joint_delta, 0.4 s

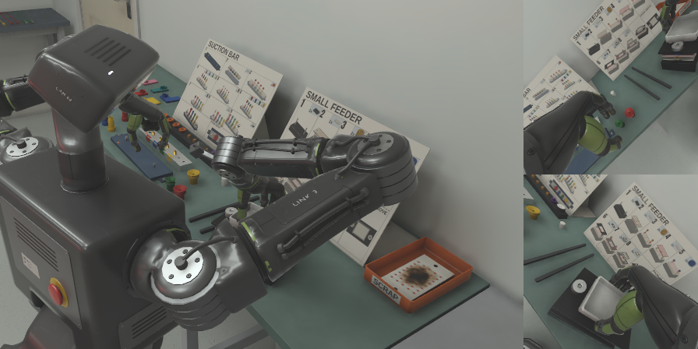R joints 114 23 -105 128 65 -78 103, 394 -12 919, 2 1 -100, 99 12 2, 71, tips 15 1 125, 21 87 125, 4 87 125, -13 87 122, -28 85 109. L joints 102 91 -83 126 94 -69 11, 379 331 965, 0 0 -100, -90 43 0, 40, tips 15 -19 124, 24 -74 125, 7 -74 125, -10 -40 66, -21 -39 60. Torso joints 319. Base. Camera -315 -624 1563, 66 56 -50, 67 -74 5

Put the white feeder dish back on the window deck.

R499497501500505498501485t500517500i500490500m500497500r500497500 L500500500500500500500499t500500500i500500500m500500500r500500500l500500500 B500500500
